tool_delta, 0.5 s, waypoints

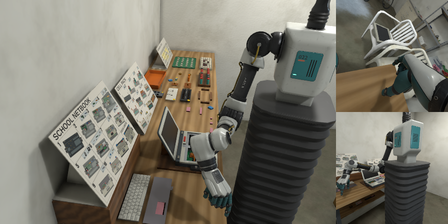R 196 730 625, -8 99 -6, 62 0 -79, 58, tips 15 -3 125, 15 96 125, 6 43 74, -10 40 66, -21 39 60. Base. Camera 810, 2 50 87, 100 -3 0

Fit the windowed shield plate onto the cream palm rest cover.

R478449502506502567499t500500500i500500500m500500501r500500500l501500500
